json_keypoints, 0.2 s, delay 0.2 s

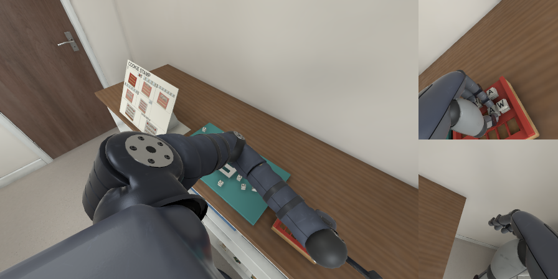R 486 -199 471, 0 0 -100, 100 0 0, 96, tips 15 -12 123, 21 106 124, 4 106 125, -13 107 122, -28 104 102. L 450 30 49, 4 1 -100, -96 -26 -4, 3, tips 15 -34 124, 16 -58 125, 6 -45 63, -11 -43 56, -22 -42 51. Base. Head 59 47. Camera 91 68 651, 35 58 -73, 85 -52 0
{"right": {"points": [485.7, -198.9, 590.6, 427.7, -198.9, 470.7, 543.7, -199.0, 470.6], "thumb": [14.9, -12.1, 123.1], "index": [21.1, 105.7, 124.2], "middle": [3.9, 106.3, 125.3], "ring": [-12.5, 106.7, 121.6], "little": [-28.1, 104.4, 102.2]}, "left": {"points": [444.9, 28.7, 169.1, 439.1, 26.9, 48.7, 460.8, 32.9, 49.7], "thumb": [15.3, -34.1, 124.0], "index": [15.8, -58.0, 125.5], "middle": [6.3, -45.3, 63.2], "ring": [-10.5, -42.8, 56.0], "little": [-22.3, -42.0, 50.6]}, "base": [0.0, 0.0, 0.000], "head": [1.025, 0.823]}

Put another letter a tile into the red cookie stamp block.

{"right": {"points": [485.8, -198.7, 590.8, 427.8, -198.7, 470.8, 543.8, -198.8, 470.8]}, "left": {"points": [444.8, 29.0, 168.3, 436.6, 26.6, 47.9, 462.9, 33.8, 49.0], "thumb": [15.3, -30.2, 124.0], "index": [15.8, -61.8, 125.5], "middle": [6.3, -45.2, 63.8], "ring": [-10.7, -43.0, 55.9], "little": [-21.8, -42.0, 50.9]}, "head": [1.024, 0.823]}
